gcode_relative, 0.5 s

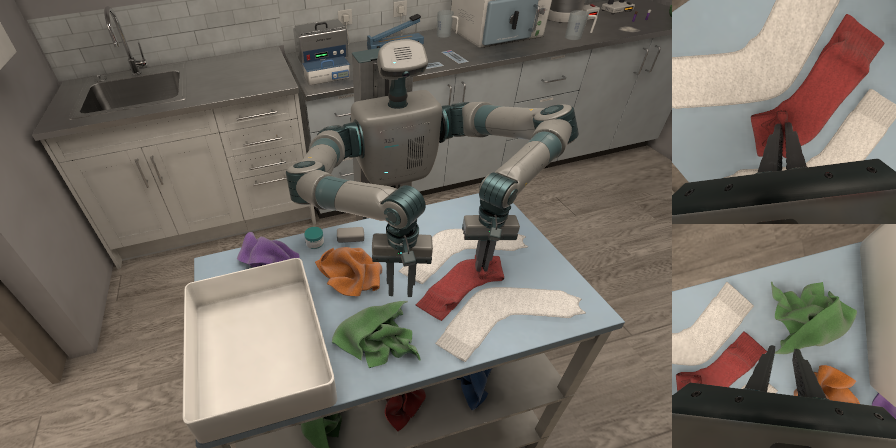R 740 -235 946, 0 0 -100, -35 -94 0, 33. L 663 31 867, 0 0 -100, -31 -95 0, 6. Base. Camera 1373 -485 1761, -74 13 -66, 23 97 -7

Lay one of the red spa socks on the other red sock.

T1 G91 G1 X-1.0 Y-0.2 Z0.5 A0.0 B0.1 C-5.0 S33.0
T2 G91 G1 X-0.5 Y-2.9 Z-0.4 A0.0 B0.0 C0.0 S9.5
